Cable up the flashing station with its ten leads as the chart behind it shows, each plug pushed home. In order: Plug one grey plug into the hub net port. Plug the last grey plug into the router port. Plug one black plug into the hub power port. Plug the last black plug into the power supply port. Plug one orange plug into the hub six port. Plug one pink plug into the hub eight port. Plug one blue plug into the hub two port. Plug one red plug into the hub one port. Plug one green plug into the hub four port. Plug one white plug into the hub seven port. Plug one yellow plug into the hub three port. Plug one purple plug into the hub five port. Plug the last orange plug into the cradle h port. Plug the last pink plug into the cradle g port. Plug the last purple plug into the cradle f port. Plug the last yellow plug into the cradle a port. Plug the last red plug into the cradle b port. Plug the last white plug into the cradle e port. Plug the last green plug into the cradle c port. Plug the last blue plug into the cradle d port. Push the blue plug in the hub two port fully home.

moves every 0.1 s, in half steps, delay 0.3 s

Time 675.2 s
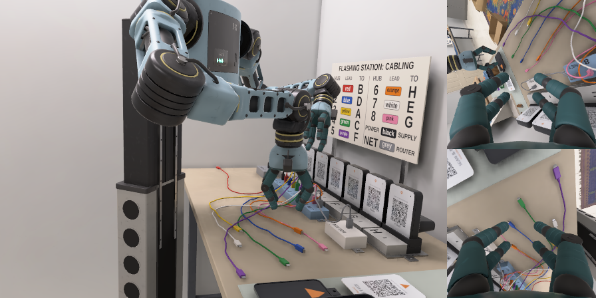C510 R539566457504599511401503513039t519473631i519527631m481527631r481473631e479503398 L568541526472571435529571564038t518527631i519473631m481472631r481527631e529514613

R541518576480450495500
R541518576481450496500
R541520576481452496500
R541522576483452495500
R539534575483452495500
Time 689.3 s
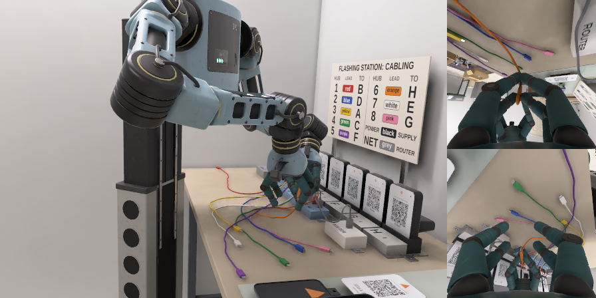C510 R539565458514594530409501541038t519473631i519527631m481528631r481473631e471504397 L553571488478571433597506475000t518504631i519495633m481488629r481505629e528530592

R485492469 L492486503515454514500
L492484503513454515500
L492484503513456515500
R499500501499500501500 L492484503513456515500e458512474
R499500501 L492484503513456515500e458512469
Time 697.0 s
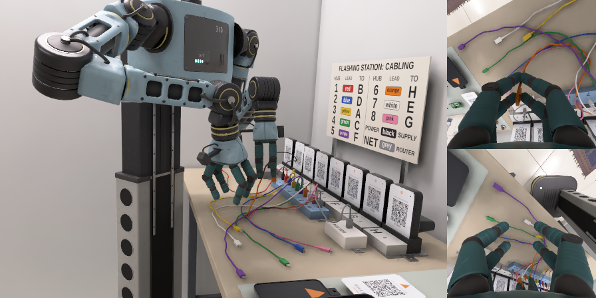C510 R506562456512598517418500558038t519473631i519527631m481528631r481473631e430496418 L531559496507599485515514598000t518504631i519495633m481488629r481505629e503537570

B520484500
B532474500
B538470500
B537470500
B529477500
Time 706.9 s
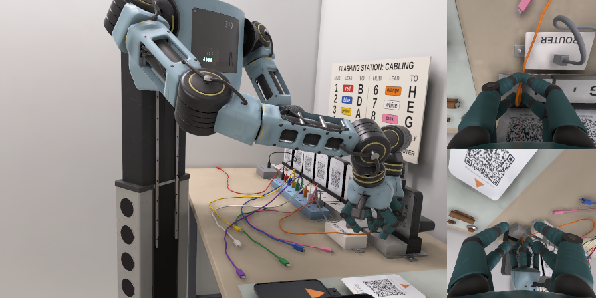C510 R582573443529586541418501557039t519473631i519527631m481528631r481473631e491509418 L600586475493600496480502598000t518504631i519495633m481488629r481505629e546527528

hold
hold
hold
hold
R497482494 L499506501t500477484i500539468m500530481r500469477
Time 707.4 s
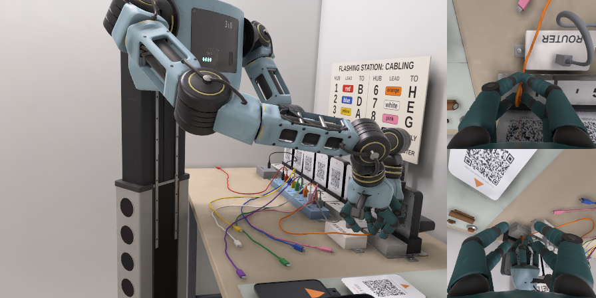C510 R582573443529586541418501557039t519473631i519527631m481528631r481473631e491509418 L600588475494600496480503598000t518504631i519495633m481488629r481505629e547527528

R491464489 L499500501t500494494i500518486m500514493r500488491
R481442482503504503500 Lt500516500i500489497m500493501r500513500
R470432480506510505500 Lt500522501i500477499m500485503r500522502
R456440486512520511500 Lm500482503r500524502
R445454495516526515500 L496496502t500512501m500487502r500516502
R439470501520534519500 Li500493500m500495501r500506501
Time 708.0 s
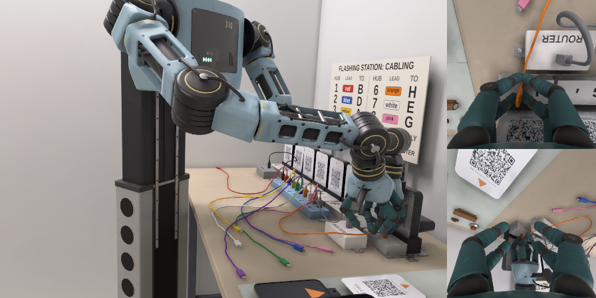C510 R581568441529586541418500557039t519473631i519527631m481528631r481473631e489508415 L600588475493600496480502598000t518507629i519495631m481488628r481508629e547527528

R436480504522536521500 Lm500499500
R436486504523538522500 Lr500499500
R438486505523538522500
R438486505525538523500 L499494501
R438486505523538522500 L499486501
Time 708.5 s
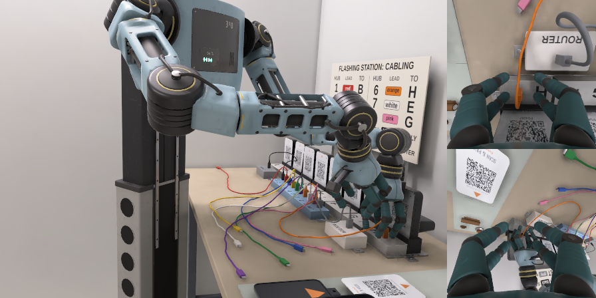C510 R571559440529585544430487571039t519473631i519527631m481528631r481473631e479508408 L600588475493600496480502598038t518527631i519473632m481472631r481528631e547527528

R435486505523538522500 L497470503
R435486505523538522500 L496452502
R436486504523538522500 L492432500
R438486505523538522500 L486414498
R438486505523538522500e439488484 L480398498
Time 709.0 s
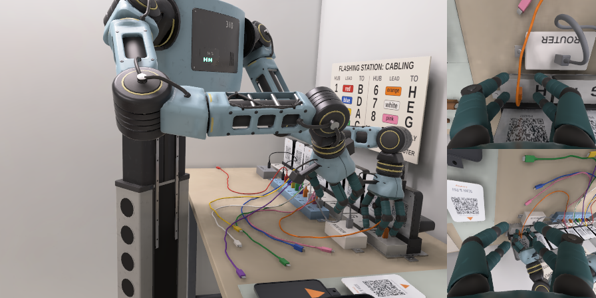C510 R559556440530582550455466583039t519473631i519527631m481528631r481473631e467510403 L600586475493600496480502598038t518528631i519473631m481472631r481528631e546527528

R438486505523536522500 L474392498500504500500e492496485
R438484505522536521500 L470406502500512500500
R438484505522536521500 L471432508499524499500
R437486506522538521500 L471462514496534499500
R437486506523538522500 L474482519494544497500
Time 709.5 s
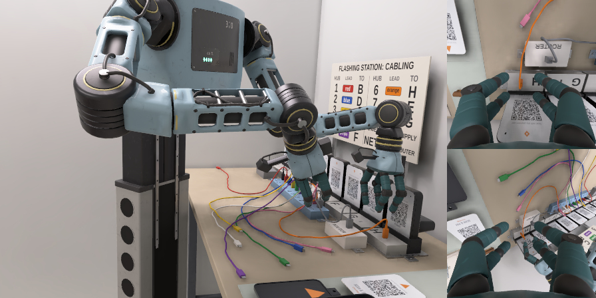C510 R547553441532578554484448584039t519473631i519527631m481528631r481473631e453509400 L598569474494600496480503598038t518528631i519473631m481472631r481528631e545528527

R437486506523538522500 L475494521494548497500
R438486505523538522500 L477500522494550497500
R439486506522536521500 L477502522494550497500
R441486505522536521500 L474502522494550497500
R451488506518530516500 L474502522496548496500
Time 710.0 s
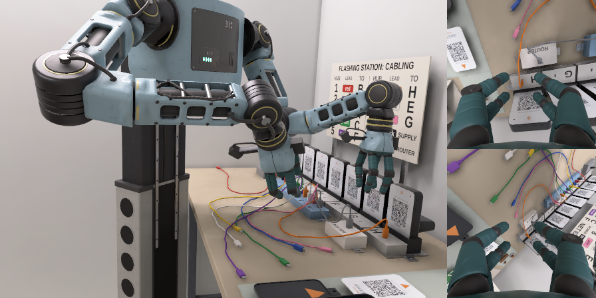C510 R534550442536574556514436575039t519473631i519527631m481528631r481473631e439504398 L592560476495600494503506600038t518528631i519473631m481472631r481528631e543530530

R462490506515522514500 L475500521493548496500
R477494504509514508500 L477502522493548496500
R489496503504506504500 L477500522493550496500
L477502522494550497500
L477500522496550496500
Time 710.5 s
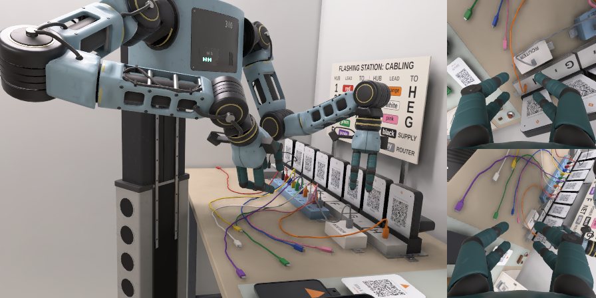C510 R524548442540571557539430560039t519473631i519527631m481528631r481473631e427495397 L588560480495600492537509593038t518528631i519473631m481472631r481528631e542532538

L477502522494548497500
L477500522493548496500e495506534
L475502521493548496500
L475500521493550496500
L475502521496550496500
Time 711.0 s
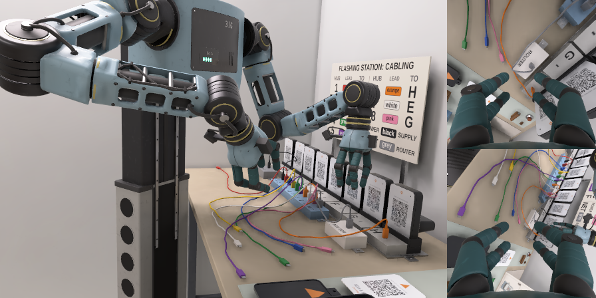C510 R522548442541571558542429557039t519473631i519527631m481528631r481473631e426494397 L583561484495599490566511574038t518528631i519473631m481472631r481528631e542534547

L477500522494550497500e511494546
L477502522494548497500e522488556
L475502523493548496500e529482563
L475500523493548496500e533478564
L475500523493550496500e536474561
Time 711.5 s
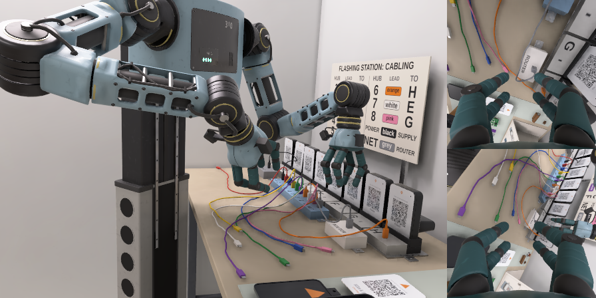C510 R522548442541571558541429557039t519473631i519527631m481528631r481473631e426494397 L578561488494599487588511547038t518528631i519473631m481472631r481528631e542534554

L477500522494550497500e536470558
L475502521494550497500e529474551
L475502521494548497500
L475502521493548496500
L477500522493548496500
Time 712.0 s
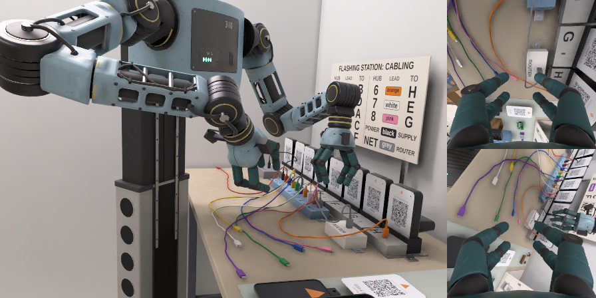C510 R522548443541571558541429557039t519473631i519527631m481528631r481473631e426494397 L574561492493599485599509514038t518528631i519473631m481472631r481528631e548530567

L477500522493550496500
L477500522494550497500
L475500521494550497500
L475502521494548497500
L477500519493546496500
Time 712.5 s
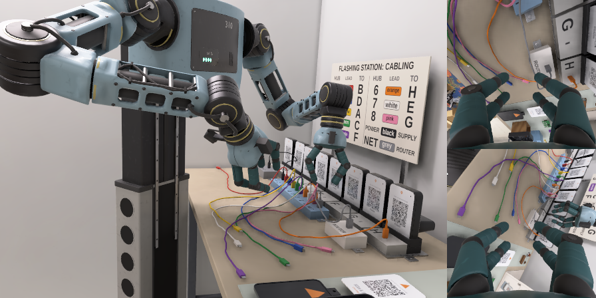C510 R522548443541571558541429557039t519473631i519527631m481528631r481473631e426494397 L569561496491598483598506480038t518528631i519473631m481472631r481528631e551526576

L481500518494540497500e499488521
L485500513497530497500
L489500509499518499500
hold
hold
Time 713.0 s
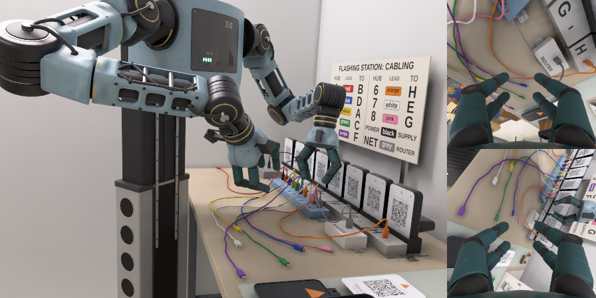C510 R522548443541571558541429557039t519473631i519527631m481528631r481473631e426494397 L565562500488598483586502449038t518528631i519473631m481472631r481528631e552522582

hold
hold
Le526478508
Le549456515
Le566436520
Le566430518
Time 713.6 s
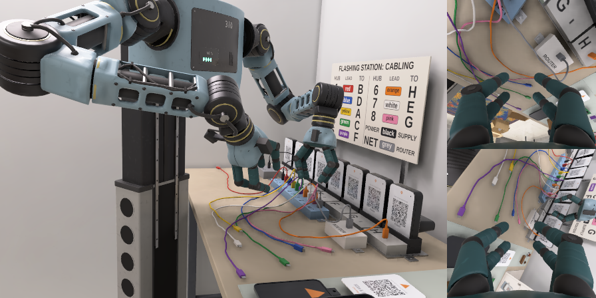C510 R522548443541571558541429557039t519473631i519527631m481528631r481473631e426494397 L563562500487598483582501442038t518528631i519473631m481472631r481528631e552522583

L500500503499500501500e554440512
Le534460507
hold
hold
hold
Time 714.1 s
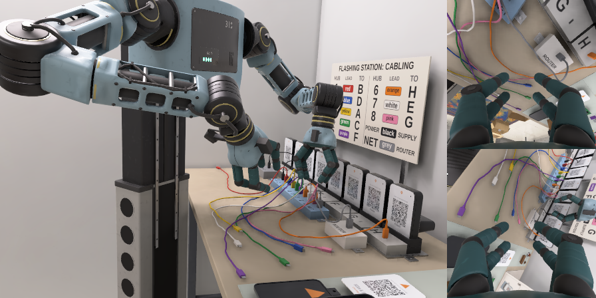C510 R523548443541571558542430558039t519473631i519527631m481528631r481473631e426494397 L564562500487598483582501442038t518528631i519473631m481472631r481528631e563511585

hold
hold
Re495520511
Re489540523
Re487558534
Re486568544
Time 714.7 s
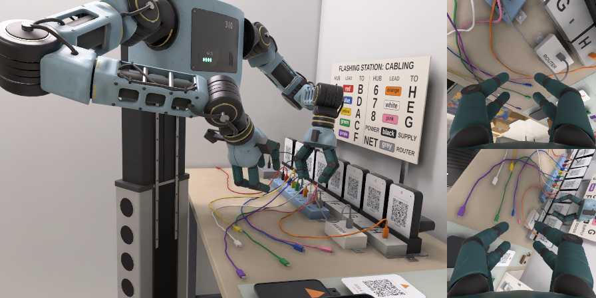C510 R522548443541571558542430558039t519473631i519527631m481528631r481473631e426494397 L564562500487598483582501442038t518528631i519473631m481472631r481528631e565509586

Re490578554
Re492580561
hold
hold
Re502516513
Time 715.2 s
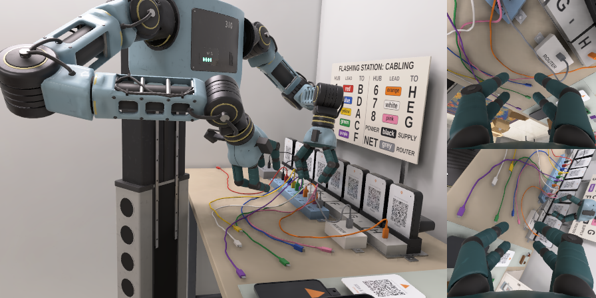C510 R522547443540571558541429557039t519473631i519527631m481528631r481473631e424504404 L564562500487598483582501442038t518528631i519473631m481472631r481528631e565509586

hold
hold
hold
R497502500497494497500 L497496500500494503500
R497504497493488496500 L496494499502488507500
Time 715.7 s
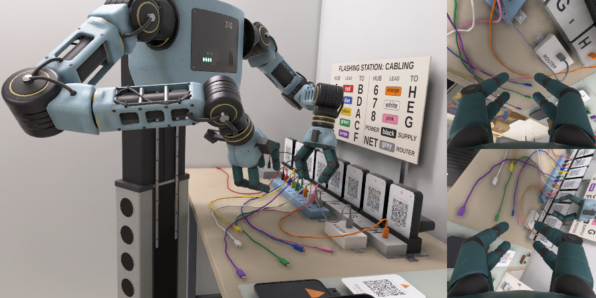C510 R522548443541571558542429557039t519473631i519527631m481528631r481473631e424512410 L564562500487598483582501442038t518528631i519473631m481472631r481528631e565509586

R494508495487478493500 L496492496500478514500
R494510492481468491500 L493488493501468520500
R491512492478462491500 L493486490502462524500
R490512490476458491500 L491484489504458525500
R490514490476458491500 L493486490502458527500
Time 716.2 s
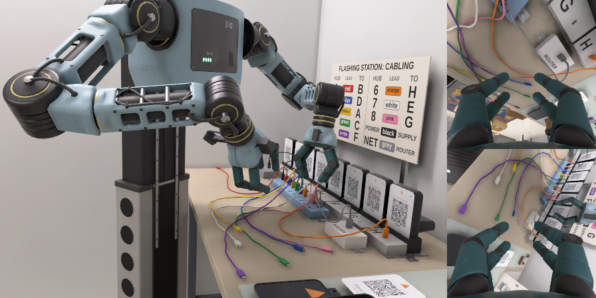C510 R522548442539572558537431562039t519473631i519527631m481528631r481473631e424512409 L563561500484597483584504447038t518528631i519473631m481472631r481528631e565509586

R491514489476458488500 L491486492502458527500
R493512490476458488500 L491486492501458525500
R490512490476458488500 L491484492501458525500
R490514490474458490500 L491484492501458525500
R490514490474458490500 L490486490502458527500
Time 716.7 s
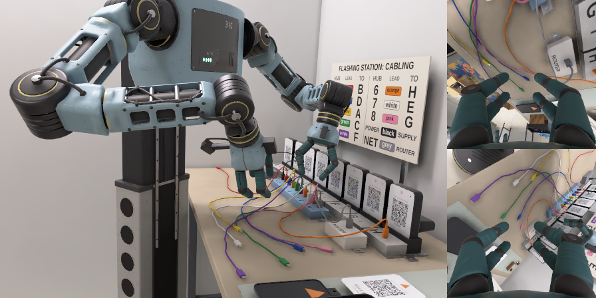C510 R520551440528579555513440579039t519473631i519527631m481528631r481473631e428511407 L562558498473594478594520472038t518528631i519473631m481472631r481528631e564510585

R491514489474458490500 L490486490502458527500
R491514492476458491500 L490486490502458527500
R490512490476458488500 L491484492502458527500
R490514490476458488500 L491484492502458527500
R490514490476458488500 L490486490502458527500
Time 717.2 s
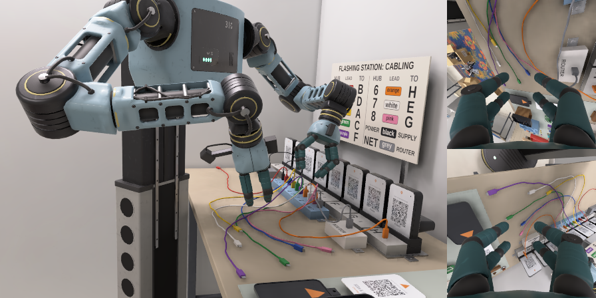C510 R519554438519586548484455588039t519473631i519527631m481528631r481473631e432511405 L560555496464588470593538500038t518528631i519473631m481472631r481528631e562511586

R490514490474458490500 L490486490501458525500
R490514490474458490500 L490486490501458525500e481508512
R491512492474458490500 L491486492502458524500
R490514493477458489500 L490486490502458527500
R490514490477458489500 L490486490502458527500
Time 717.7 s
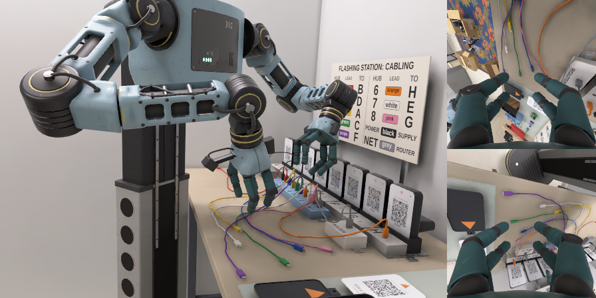C510 R517557435514592537455472585039t519473631i519527631m481528631r481473631e434510404 L558552493458582460580554527038t518528631i519473631m481472631r481528631e560512589

R490514490477458489500 L490484490502460527500
R490512490477460489500 L490486490502460524500
R490510493478466491500 L490488493501466520500
R493508496484474493500 L491490495501474517500
R494504497490484496500
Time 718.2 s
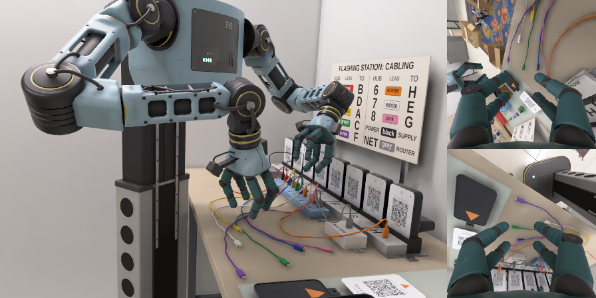C510 R515561433511596525430490571039t519473631i519527631m481528631r481473631e434509403 L557549491457575449558566548038t518528631i519473631m481472631r481528631e556513592

L497496500500492506500
R499500499
hold
hold
hold
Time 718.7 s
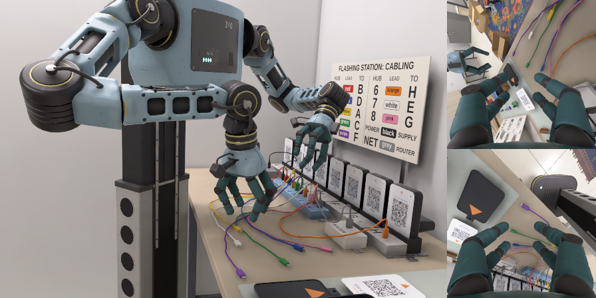C510 R514562432512598517419500558039t519473631i519527631m481528631r481473631e434508402 L555548490459571443541571558038t518528631i519473631m481472631r481528631e554513594

B500500502
B500499508
B500498518
B499497528
B499496538
B499495547
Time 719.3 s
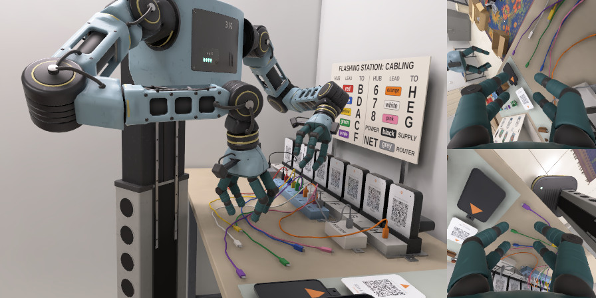C510 R515562432512598517418500557039t519473631i519527631m481528631r481473631e435508402 L556548491460571442540571558038t518528631i519473631m481472631r481528631e553513594

B499495555
B499494562
B499493568
B498492574
B498492578
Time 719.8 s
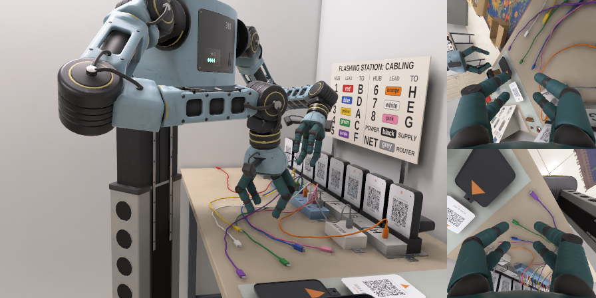C510 R526562438509598519410500543039t519473631i519527631m481528631r481473631e450508396 L557548503470571436530571564038t518528631i519473631m481472631r481528631e539513604

B498492582
B499491584
B499491586
B499491585
L499500499 B498492584
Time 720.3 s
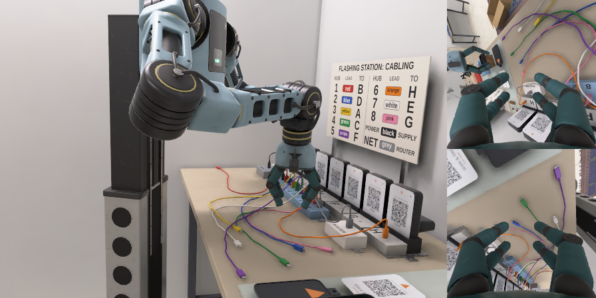C510 R542562453503598521401500517039t519473631i519527631m481528631r481473631e479508392 L554548524488571430511571570038t518528631i519473631m481472631r481528631e510513616

B498492581
B498492577
B499492572
B499493567
B499494561
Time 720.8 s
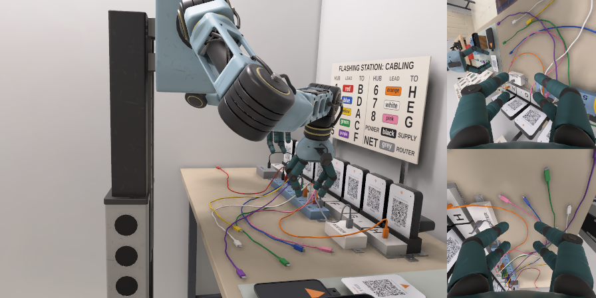C510 R554562474497598521401500487039t519473631i519527631m481528631r481473631e513508397 L544548545510571430490571570038t518528631i519473631m481472631r481528631e475513620

B499495553
B499496544
B499497535
B499497526
B500498516
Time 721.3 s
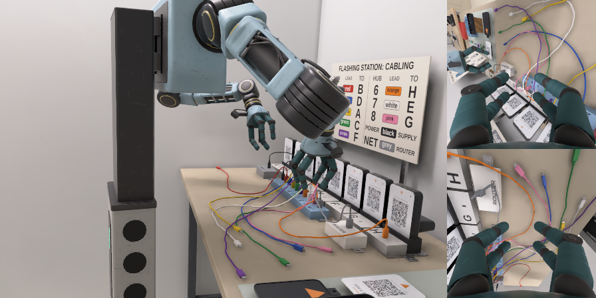C510 R559562491492598519406500465039t519473631i519527631m481528631r481473631e537508407 L534548558525571434475571566038t518528631i519473631m481472631r481528631e448513615

hold
hold
hold
hold
R497500497 L497498497
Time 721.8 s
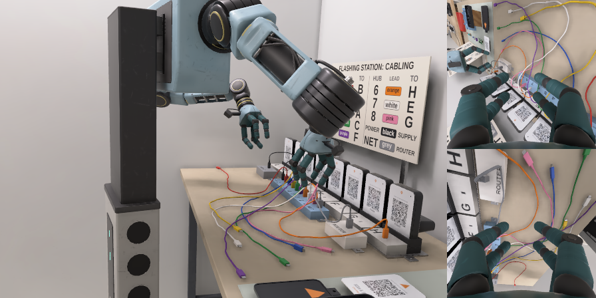C510 R560562496491598519409500459039t519473631i519527631m481528631r481473631e545508412 L530548561529571436470571564038t518528631i519473631m481472631r481528631e439513612

R501504490497494497500 L502498489
R505508480496488493500 L508498474
R513516463491478486500 L517500456
R517522450488470481500 L522500441
R521526440484464476500 L519498441
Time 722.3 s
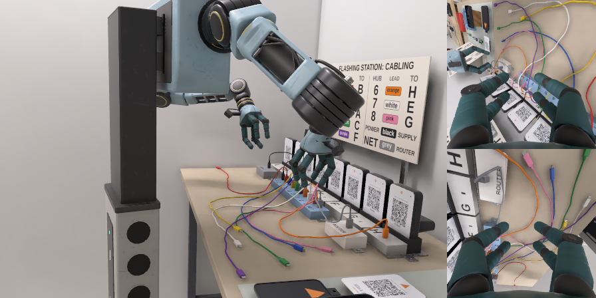C510 R560563496492598518409500458039t519473631i519527631m481528631r481473631e545508412 L530548561529571436471571564038t518528631i519473631m481472631r481528631e439513612

R520528434482462475500 L515498451
R522528433481460474500 L507498469
R522530433481460474500
R522532433481460474500
R522534433481460474500
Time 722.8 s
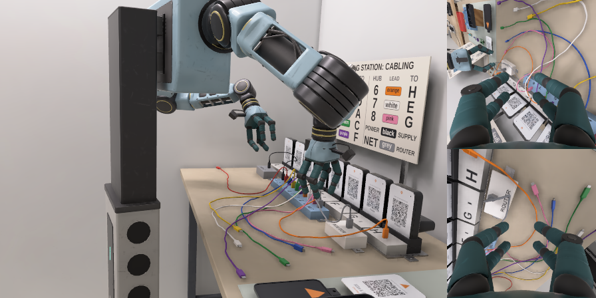C510 R564567485502600508421507439039t519473631i519527631m481528631r481473631e544503408 L534548551529571436470571564038t518528631i519473631m481472631r481528631e445518609

R520542434482460475500
R519548439482462478500
R511552453485470481500
R505552469488478486500
R497544486
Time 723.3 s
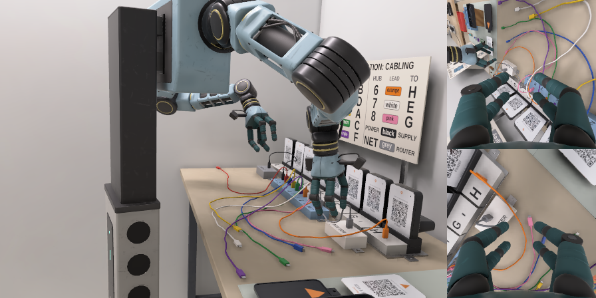C510 R569575471519598499443510418039t519473631i519527631m481528631r481473631e542496402 L535548549529571436471571564038t518528631i519473631m481472631r481528631e446519608

R494536497
R492524503
hold
hold
hold
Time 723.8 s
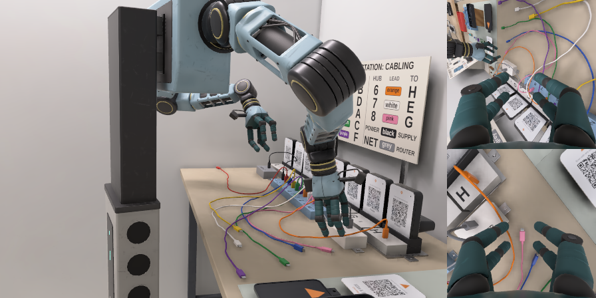C510 R570584466527596495454508412039t519473631i519527631m481528631r481473631e540498402 L535548549529571436470571564038t518528631i519473631m481472631r481528631e446519608

hold
hold
hold
R499500501 L499500501
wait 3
R500502500501500501500t500506500i500494500m500494500r500505500 L497500500
R501508499503500503500t500512500i500488500m500488500r500512500
R506516497504500504500t500512500i500488500m500488500
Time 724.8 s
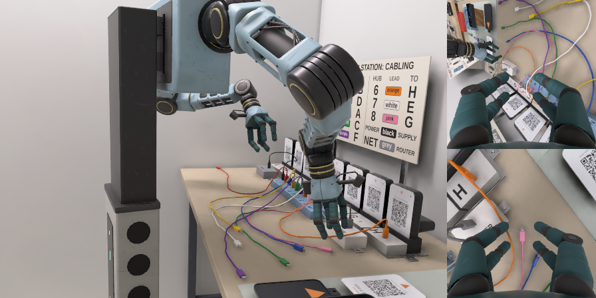C510 R570585467527596495454508412039t519473631i519527631m481528631r481473631e540499402 L535548550529571436471571564038t518528631i519473631m481472631r481528631e446519608

R510524495504500507500t500510500i500488500m500488500r500512500
R513530495506500508500t500507498i500489497m500489497r500510497
R513530495506498508500t500503500i500496500m500496500r500504500
R510528495504498507500t500508497i500489495m500489495r500511495
R504526496t500515493i500479489m500479489r500521489
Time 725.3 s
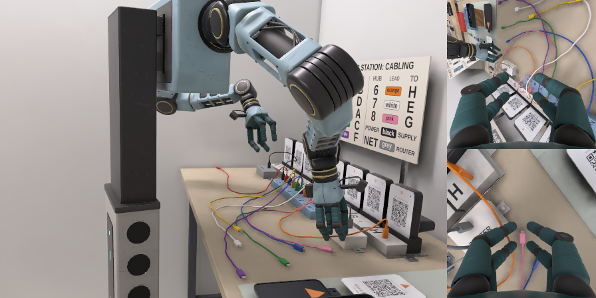C510 R571588467524597497454509412012t519486631i519514631m481514631r481486631e540499402 L535548550529571436471571564038t518528631i519473631m481472631r481528631e446519608

R500524497t500502499i500496499m500496499r500504499
R499520499501500501500t500495502i500506503m500506503r500494503
R497516500i500507503
R499512499t500497502i500505502r500496502
hold
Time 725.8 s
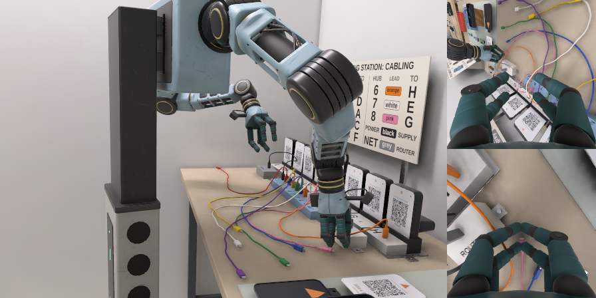C510 R573594466520598500454509412000t519492629i519506628m481506628r481493628e540501404 L535548550529571436471571564038t518528631i519473631m481472631r481528631e446519608

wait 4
R500500500
Rm500500501r500499501
hold
R499500499m500500501
hold
hold
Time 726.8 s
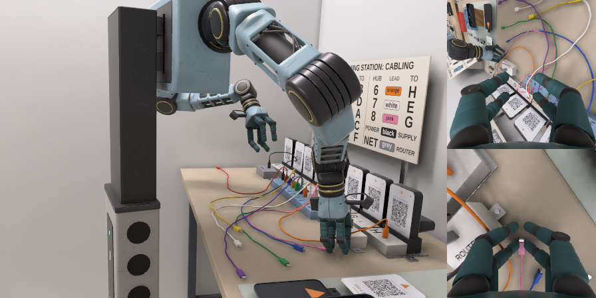C510 R573596466520598500454509412007t519488631i519511631m481512631r481488631e540502404 L535548550529571436471571564038t518528631i519473631m481472631r481528631e446519608

Rm500486494r500514494
Rr500515494
Rr500513494
Rm500493497r500507497
Rm500492496r500510495
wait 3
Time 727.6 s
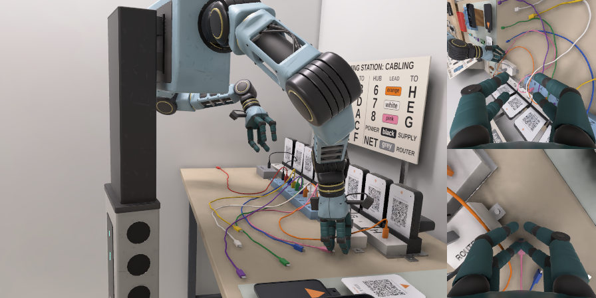C510 R573596466520598500454509412007t519488631i519511631m481506629r481493630e540502404 L535548550529571436471571564038t518528631i519473631m481472631r481528631e446519608

hold
R499496499 Lt500503500i500497500m500498500r500502500
R499488499
R497476503500502500500 Lt500502500r500502500
R495464511503504503500
R487462529507508510500 Lr500501500
R487472529507508510500
R491484522
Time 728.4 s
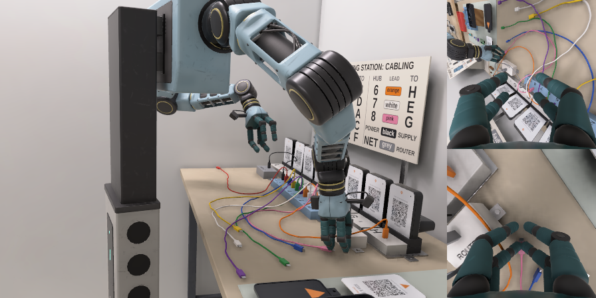C510 R573595466520598500454509412007t519488631i519511631m481506629r481493629e540501404 L535548550529571436470571564043t518530631i519471631m481471631r481529631e446519608

hold
hold
hold
R497492500t500498500i500502501m500500499r500501500 Lt500498500i500502500m500502500r500498500
R499482499t500486500i500514501m500519502r500481502 Lt500496499i500506499m500506499r500494499
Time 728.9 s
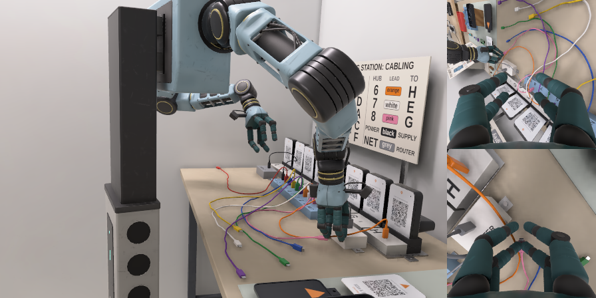C510 R571590470515599503450510414007t519488631i519511631m481506629r481493629e541500404 L535548550529571436470571564043t518530631i519470631m481470631r481530631e446519608

R501468496497502500500t500484500i500516501m500521502r500479502 Lt500499500i500501500m500501500r500499500
R505460489494506500500i500514500 L499498499t500494499i500509498m500508498r500492498
R513458477487512502500 Lt500500501i500499500m500499500r500501500
R520466467483518501500
R519484468482516502500 Lt500502500
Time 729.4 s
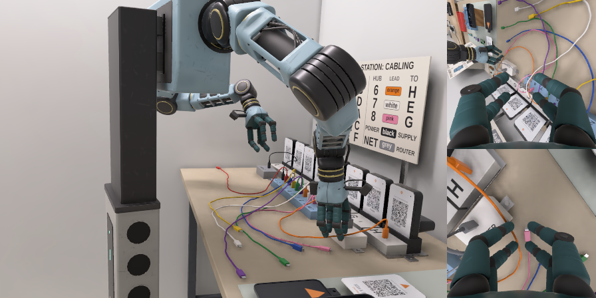C510 R571587470515599503450510414026t519478631i519520632m481518631r481482631e541499403 L535548550529571436471571564038t518527631i519473631m481474631r481527631e446519608

R511504477486514500500
R500518492
R494522497
R492518503
hold
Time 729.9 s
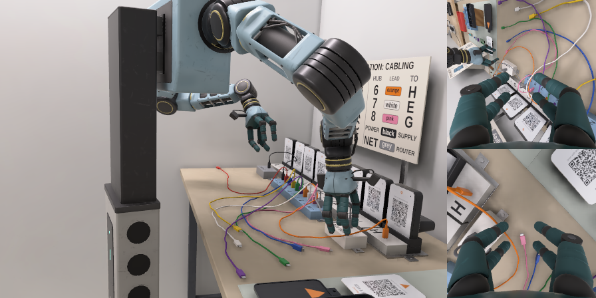C510 R574582464514599492442502419039t519472631i519528631m481527631r481473631e542497403 L535548549529571436470571564038t518527631i519473631m481473631r481527631e446519608

hold
hold
hold
R496502502501496496500t500512500i500487500m500488500r500513500
R494502503503490491500
